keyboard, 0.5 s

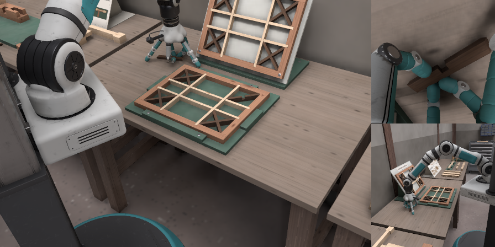R -105 768 1342, 0 100 0, 33 0 94, 17, tips 0 -17 132, 106 -34 136, 9 13 132, -9 13 132, -106 -34 136. Base. Camera 769, -5 63 77, 100 8 0

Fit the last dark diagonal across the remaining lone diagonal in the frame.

> r4 q1 x15 index -1 0 1 ring 0 -1 1 little 1 0 1
